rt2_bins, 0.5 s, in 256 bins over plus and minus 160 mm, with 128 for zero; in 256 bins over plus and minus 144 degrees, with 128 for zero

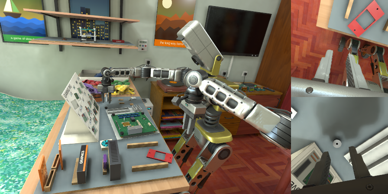R 597 -304 76, 0 0 -100, -96 27 0, 35. L 288 299 207, 0 0 -100, 6 -100 0, 26. Base. Camera 614 822 558, -24 -90 -36, -97 23 8

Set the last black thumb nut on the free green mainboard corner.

0 129 124 118 128 128 135 173 128 128 128 128 128 128 196 128 128 128
